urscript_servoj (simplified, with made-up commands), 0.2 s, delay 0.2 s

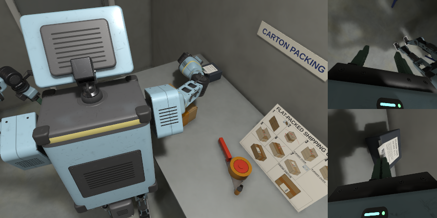R joints 68 52 -62 53 24 -73 -1, 539 -695 92, 14 -74 -66, 12 -65 75, 3. L joints 114 74 -98 127 94 -80 8, 371 311 229, 15 -14 -98, -70 -71 0, 70. Torso joints 505. Base. Camera -531 -71 1066, 62 -20 -76, -29 -96 2
right: servoj([1.1890, 0.9158, -1.0745, 0.9277, 0.4138, -1.2784, -0.0173])
right: rq_move(248)
left: servoj([1.9924, 1.2978, -1.7164, 2.2191, 1.6400, -1.3931, 0.1399])
left: rq_move(93)
set_torso([0.505])
set_base([0.000, 0.000, 0.0000])

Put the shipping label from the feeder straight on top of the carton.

right: servoj([1.1821, 0.9276, -1.0907, 0.9814, 0.3644, -1.3104, 0.0301])
right: rq_move(255)
left: servoj([1.9958, 1.2983, -1.7137, 2.2206, 1.6415, -1.3954, 0.1408])
set_torso([0.504])
set_base([0.000, 0.000, 0.0002])
